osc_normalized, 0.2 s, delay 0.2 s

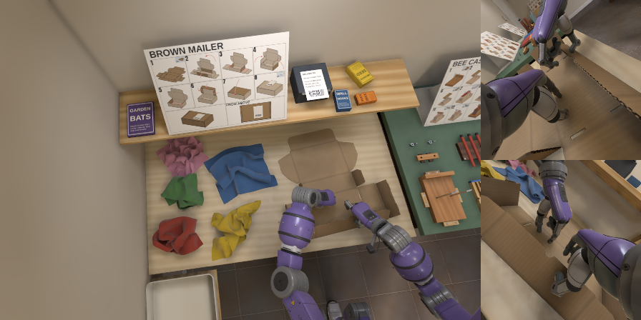R 520 -46 42, 11 4 -99, 93 35 12, 26, tips 16 19 106, 16 76 108, 6 44 75, -10 40 66. L 581 56 18, 1 -2 -100, -4 100 -2, 14, tips 16 -32 123, 14 -79 128, 6 -43 68, -10 -40 61. Base. Camera 418 406 1216, 32 -3 -95, -13 -99 -1

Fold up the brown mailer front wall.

[-0.170, -0.050, 0.098, 0.004, 0.001, 0.060, 0.43, 0.001, -0.007, 0.002, 0.000, 0.000, 0.000, 0.000, 0.000, 0.000, 0.000, 0.000, 0.000, 0.000, 0.000, 0.000, 0.000, 0.000, 0.000, -0.38, -0.001, 0.050, -0.010, 0.001, -0.021, -0.008, 0.000, 0.000, 0.000, 0.000, 0.000, 0.000, 0.000, 0.000, 0.000]
